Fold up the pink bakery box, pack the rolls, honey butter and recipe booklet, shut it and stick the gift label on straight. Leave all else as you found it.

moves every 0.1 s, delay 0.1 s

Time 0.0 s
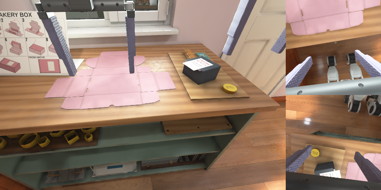C541 R572535333500600500400500491128e604488268 L475542318500600500600500509128e417488273

hold
R500498500 L500497500
R500491500e500491500 L500491500e500491500
R500483500e500482500 L500483500e500482500
R500477500e500478500 L500478500e500478500
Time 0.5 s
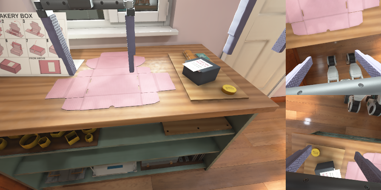C541 R572535333500600500400500491128e604489268 L475541318500600500600500509128e417489272

R500474500e498478500 L500474500e501478500
R500476500e499479500 L500476500e501479500
R500479500e500480500 L500479499e500480500
R500481500e500480500 L500481500e500480500
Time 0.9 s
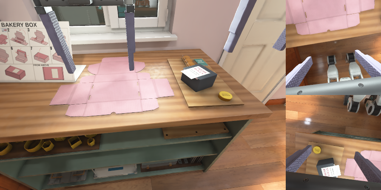C541 R572533333500600500400500491128e604487268 L475540318500600500600500509128e418487273

R500481500e500480500 L500481500e500480500
R500484500e501481500 L500484500e499481500
R500491500e502486500 L500491500e498486501
hold
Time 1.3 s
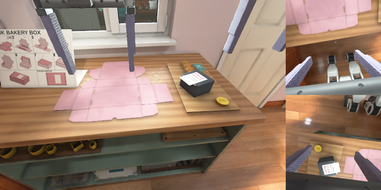C541 R572535333500600500400500491128e604488268 L475541318500600500600500509128e417488273

hold
hold
hold
hold
B503500505
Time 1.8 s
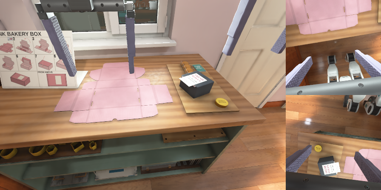C541 R572535333500600500400500491128e604488268 L475542318500600500600500509128e417488273

B511500517
B521501533
R498501503 B530501548
L498501501 B536502559
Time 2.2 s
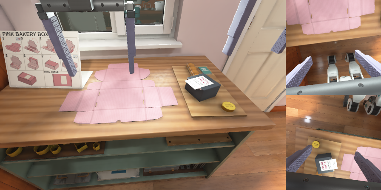C541 R572535333500600500400500491128e603488272 L475542318500600500600500509128e416488273

B540502565
L499500500 B541502566
R499500500 B539502562
B534502555
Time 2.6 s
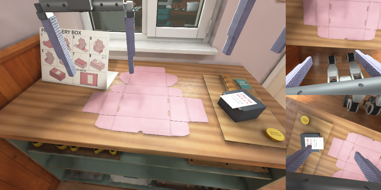C541 R572535333500600500400500491128e604488268 L475542318500600500600500509128e417488272

B526502543
B517501528
R502499498 B507500512
L502499499
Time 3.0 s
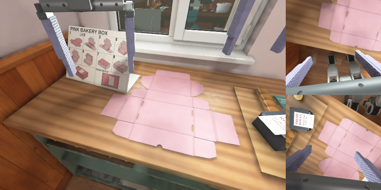C541 R571535333500600500400500491128e604487268 L475542318500600500600500509128e417488272

R502499498
hold
hold
hold
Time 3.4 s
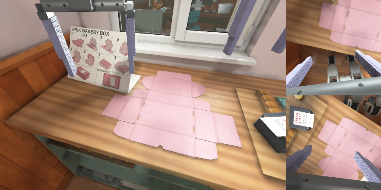C541 R572535333500600500400500491128e604488268 L475542318500600500600500509128e417488273

hold
R492512503502516502460e506508503 L504507496501495499462
R484524506503532503460e511516507 L508515493501490499500
R482528507503536504460e510514506 L509518491501489499500
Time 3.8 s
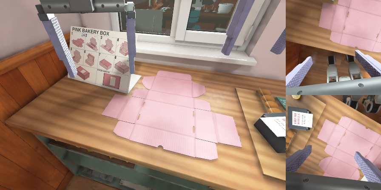C541 R569539334498600502400498508128e607491269 L477544317501600501599499514128e417488272

R482527507503536506500e510513504 L509517491501489498500
R481527506502537508460e509513503 L509516491501489498500
R481527506502537509460e510516504 L510517492501489498500
R482527507501537510460 L510518492501489498500
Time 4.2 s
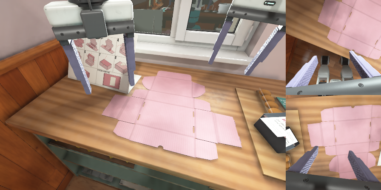C541 R561551336492599508421489560088e611497271 L481552313502600503595497531090e415488272

R482527507500537511460 L509517491501488498500
R482527506499537512460e508514502 L509517491501488498500
R482527506498537513460e509516503 L509517492501489498500
R482527507497537514500 L509517492501489499500
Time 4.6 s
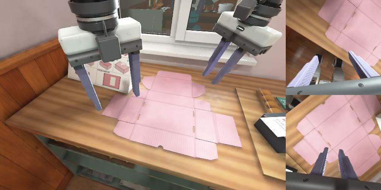C541 R553563339482597515468480593010e614503272 L485559309504600505588494548090e416487271

R481527507497537515500e507514502 L509516492501489499500
R482527506496537516500e508518502 L509516491501489498500
R482526506494536517500 L509517491501489498500
R482526506493536518500e507518503 L509517492501489498500
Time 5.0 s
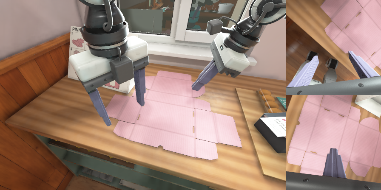C541 R545575342471593522528486595000e616509273 L489567306505600508578491562090e418486271

R482527507492536519500e507519503 L509517492501489498500
R483526510491536520500 L509517492501489499500
R484525513490535520500e502517506 L509517491501489499500
R485524516489534521500e502521507 L509517491501489498500
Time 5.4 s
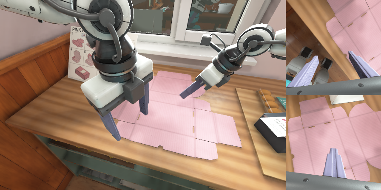C541 R537587346459586530574512566000e618517276 L493575302505599511566488575090e423484271

R485524518488534523500e499517508 L509517492502489498500
R486523520487533524500 L509516492502489498500
R486523520486532524500 L509517491501489498500e518494497
R486523519485531524500 L509517492501489499500
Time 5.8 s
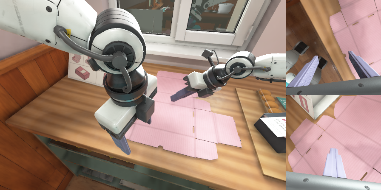C541 R530598354448576537585550518000e616524280 L497583298506599514551485585090e430482270

R487523518485528523500e494520511 L509516492501489499500
R492522512491518515500e496520508 L508517492501489498500
R498522504e497513505 L507517493501489498500
R500519501e497508504 L506517494501491498500
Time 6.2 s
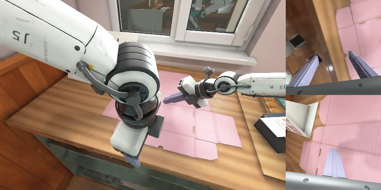C541 R525608360441568543568571481000e614531284 L501590295505598517535483592090e439480269

R500515498e496504504 L505517495501493499500
R497512483e502499498 L504516496501496499500
R492512466498499499500e509506492 L503514498
R489512456e513514488 L501514499500500500500
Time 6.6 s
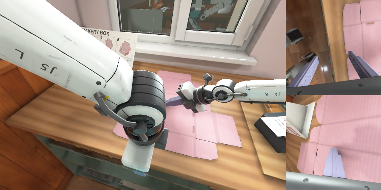C541 R525611359441567545567572482000e614531284 L503596293505598519527481594090e445480269

R490512456 L500515499
R489512455 L500515500
R490512457 L500514501
R494512471498500499500 L501514500
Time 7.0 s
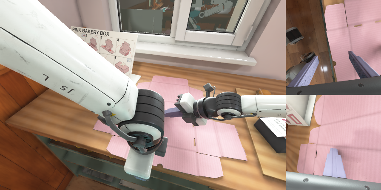C541 R519611340441567545567572482000e622540276 L503604292505598518527481594090e451482271

L500514500e505508506
R499516495 L500509501
R500518499
R501519500
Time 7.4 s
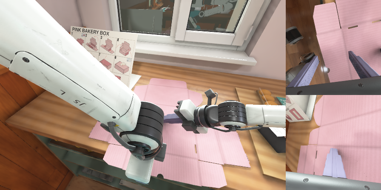C541 R519611337440566546567572483000e622541275 L503608293505598519527481594090e452484273

hold
hold
hold
hold
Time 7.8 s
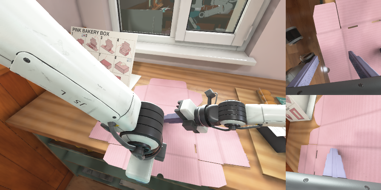C540 R519611337439566545566573483000e622541276 L503608293505598519527480594090e452484273

L499501503
hold
hold
hold
L506511502499495500500e507511509
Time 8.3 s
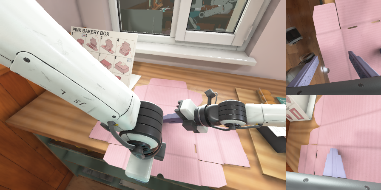C540 R519611337439566545566573483000e622540276 L503608293505598519527480594090e452485273

L512520503499491500500e511522517
L511516509500494500500e503523518
L506505515e491518516
L502496512e487509510
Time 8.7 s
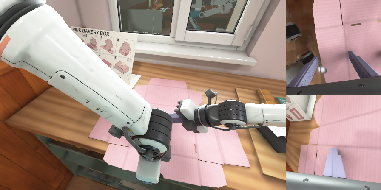C540 R519611337439566545566573483000e622540276 L507614295503598519519481596090e453494281

L501491507500500500493e487502504
L501488507500500500500
L501487508499500500484
L501486508499500500500
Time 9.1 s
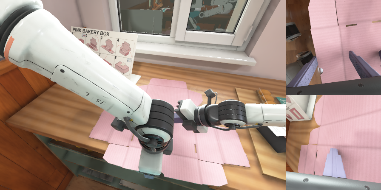C540 R519611338439566545566573483000e622540276 L507611297503598518519482597092e449495282

L502485512499500499481
L502486512498500499500
L503486514498500500479
L502489513498500500500
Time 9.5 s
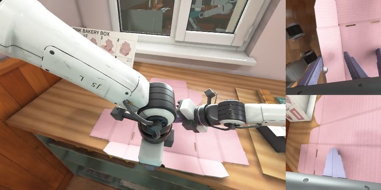C540 R519611338440566545566573483000e622541276 L507605297502599512519487597062e445495283

L503491518498499500483
L504495523498500500500
L505498530499500500500
L506501537500500500500
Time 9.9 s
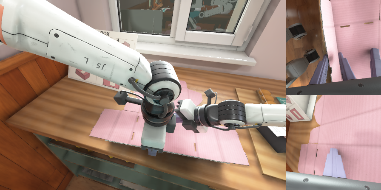C540 R519611338440565545566573483000e622541276 L508600302501600507519493598030e443497285

L507505540
L507512538
L506517533
L504513522
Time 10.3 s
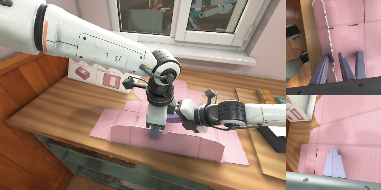C540 R519611338439565545566573483000e622541276 L511603318501600506519494598030e447508290

L502507514
hold
L501503509
L499495498503500499506e497486494
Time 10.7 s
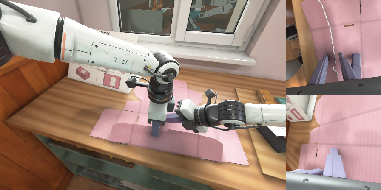C540 R519611338440565546566573483000e622541276 L512605320500600504519496598032e447509291

L497486484
L494488470
L492497463501500500488
L494510470504500499500
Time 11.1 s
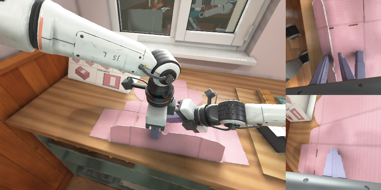C540 R519611338439565545566573483000e622541276 L510600312501600507519492598028e444501287

L496518481507500499484
L498514491505500499500
L498508496
L499508497
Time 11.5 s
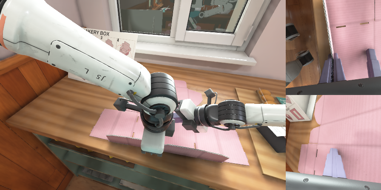C540 R519611338439565545566573483000e622541276 L508604304503598517519482597003e445495283

R502515498e497497505
R508493498e501484499 L499508498496500501500e500505504
R515470499 L498507496e499504503
R521458502498498501500e515480477 L497502489497498498500e494498499
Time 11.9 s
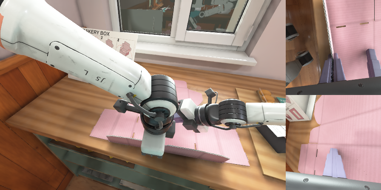C541 R520610337440567544567572481000e623538275 L509604303503599517519483597003e446495282

R522463502498495505500e518496471 L495497481499496496500
R524468503498493507540e516508471 L496491480500495494500
R527475503497491508540e514513475 L497488482500496494500
R528478503497490510540e510514480 L497488483500497494500
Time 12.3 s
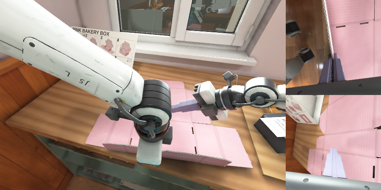C541 R531591338433564537563576484000e631536261 L507601296508598517513482598003e441488278

R529480503497490511540e506511486 L497488485501496494500e490494494
R535478503496488513540e503511492 L495486482501495493500e485484486
R545475504495485516500 L493482477500494491500e480478478
R548481504495484518500 L494486481499495493500e482486483
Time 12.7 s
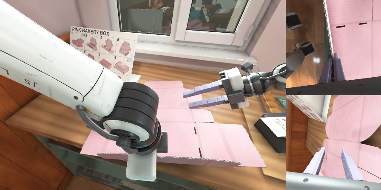C541 R544584339419554523553584488056e633540256 L506596289516597519507479598003e436484273

R545496505496485517500 L497494492
R539509506496488514500 L500500499
R530514504497490511500
R524514502497491509500
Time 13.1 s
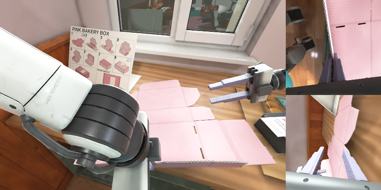C541 R566581341405530500530595491056e626547269 L504592284521596519502480598003e431480269

R518516502497492507500 L500500500500500499500
R505523501498494505500
R494525499498496503500
R493515499
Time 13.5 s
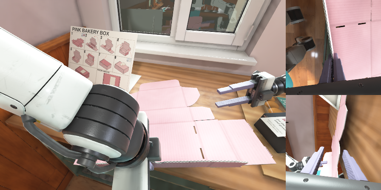C541 R572589342402520490520598491056e616555280 L504592284521596519502480598003e431480269

R497505500
hold
hold
R499501500500500500500
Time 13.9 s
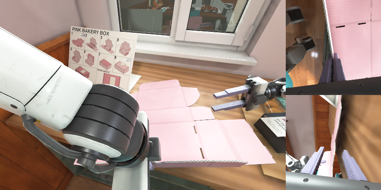C541 R571591342403519489520597491056e615556281 L504592284521596519502480598003e431480269

hold
R500500500 L500500499
hold
L501500499
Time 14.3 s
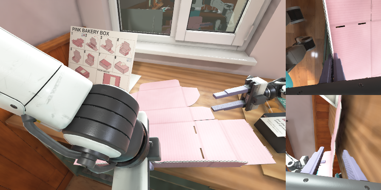C541 R570591342402519489520598491056e615556281 L504592284521596519502480598003e431480269

hold
hold
R479505497
R458509495500500500488
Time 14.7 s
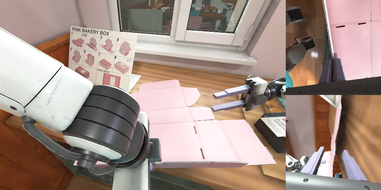C541 R569591342402519489520597491056e616556279 L504592284521596519502480598003e432480269

R450510494
R451509494500500500470
R457509494
R465507496500501500467
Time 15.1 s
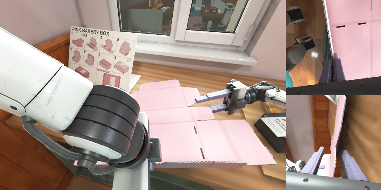C541 R550595339403519488520598491049e618557277 L504592284521596519502480598003e432480269

R477505498e499500502
R489503499500500500484
R496501499
R498500499
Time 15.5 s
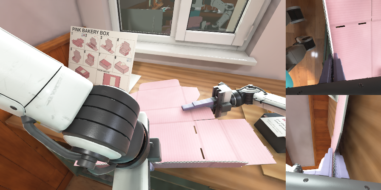C541 R540597338403519488520598491003e618557277 L504592283521596519501480598003e431480269

hold
R499499500502500500500
R496494501514497499500 L500501502
R493488503527494499500 L498502505500500500500
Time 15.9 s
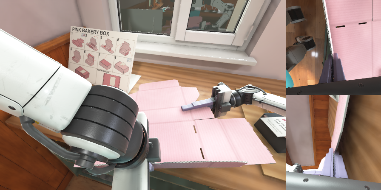C541 R539597338403519488520598495003e618557277 L504592283521596519501480598003e431480269

R489487505534492500500 L496504509500499502500
R485490507537491502500 L494507513499499503500
R482498510539491503500 L491511518499498505500
R478505514540491505500 L488514524499497506500
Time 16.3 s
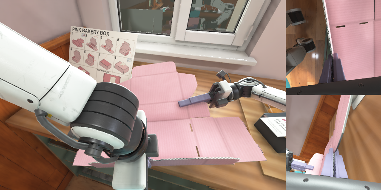C541 R534592341404524488516587546003e616558279 L501595288517597517501483598003e431484273

R474510517540491507500e478514516 L483516529498496507500
R470512520539492507500 L480517533497496507500
R469512521538493507500 L478515535497496506500
R470511519537494506500 L477512534498496505500
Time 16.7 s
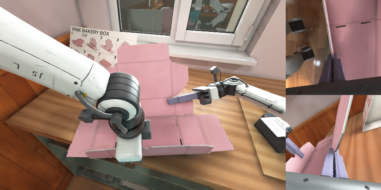C541 R524595348403520489502554584003e608563285 L495602299506599513498487599003e431490278

R473510517532496504500 L479509531499496503500
R477509514524497501500 L482508526499497501500
R484507510514499501500 L487508517
R491508506506500500500 L493508509501500501500
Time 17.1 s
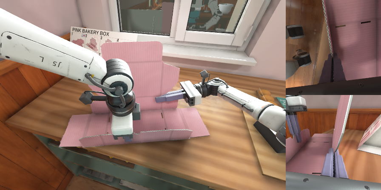C541 R513598356402517490492509599003e595569292 L486604312501600508492493599003e427497283

L497508504
R497509502 L498508503501500501500
L498508503
hold
L498508503501501502531
